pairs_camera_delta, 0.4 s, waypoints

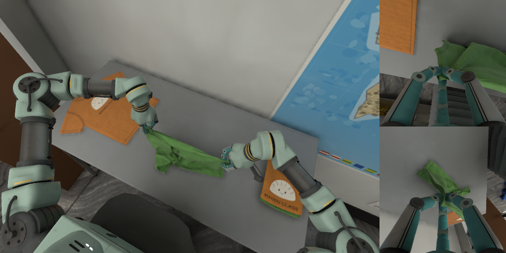R 142 138 755, -36 36 86, -93 -10 -35, 1, tips 0 -8 147, 7 5 148, -8 5 147. L -179 7 831, -3 53 85, 94 -27 20, 2, tips 0 7 147, 7 -5 148, -10 -6 146. Base. Camera 888, 3 -53 -85

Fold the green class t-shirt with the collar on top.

R: position x=+0 y=-19 z=-50 rotation rx=+1.8 ry=+0.4 rz=-0.1 grip=+29 thumb thumb_x=+0 thumb_y=+25 thumb_z=-17 index index_x=-31 index_y=-19 index_z=-27 middle middle_x=+29 middle_y=-17 middle_z=-25 | L: position x=-1 y=-20 z=-50 rotation rx=+1.3 ry=+0.4 rz=-0.2 grip=+25 thumb thumb_x=+0 thumb_y=-23 thumb_z=-15 index index_x=-30 index_y=+18 index_z=-27 middle middle_x=+27 middle_y=+17 middle_z=-23 | base forward=+0 left=+0 turn_left=+0.0
